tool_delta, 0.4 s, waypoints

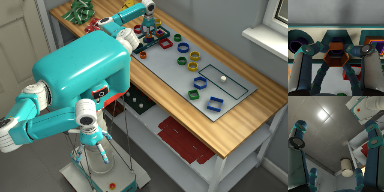R -202 1072 696, 0 100 0, 74 0 67, 126, tips 0 -73 123, 72 0 123, 0 72 123, -72 0 123. L 8 1376 1777, 0 100 0, 9 0 100, 39, tips 0 27 122, 26 0 123, 0 -26 122, -26 0 122. Base. Camera 1459, -1 75 67, 100 2 0

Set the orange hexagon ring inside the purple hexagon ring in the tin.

R500500500t500500500 L500501517499498500485t500493498i489501497m500510497r511501497 B500500500
